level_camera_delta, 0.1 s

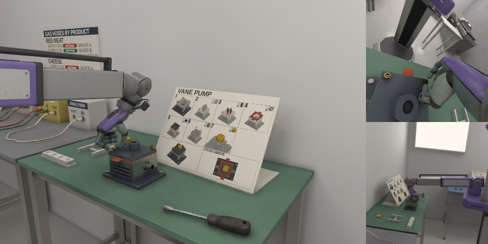R -230 321 890, 3 100 5, -89 5 -46, 4, tips 17 31 104, 18 64 105, 7 36 87, -8 31 78, -18 33 70. Base. Camera 1235, 0 25 97, 100 1 0

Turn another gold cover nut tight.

R500500500500500500496t500505499i500496499m500500500r500500500l500500500 B500500500
